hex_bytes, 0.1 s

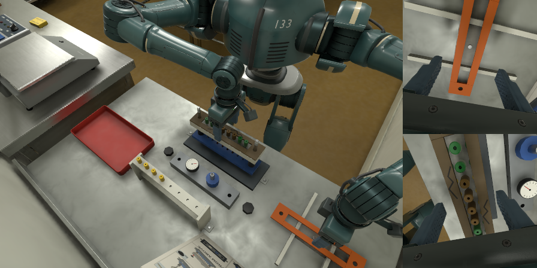R 42 566 429, 0 100 0, -63 0 -77, 74. L 273 628 151, -2 100 0, -63 -1 -77, 79. Base. Camera 730, -5 81 59, 100 6 0

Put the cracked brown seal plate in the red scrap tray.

7F8808836800800800536800800800800800800488800800800
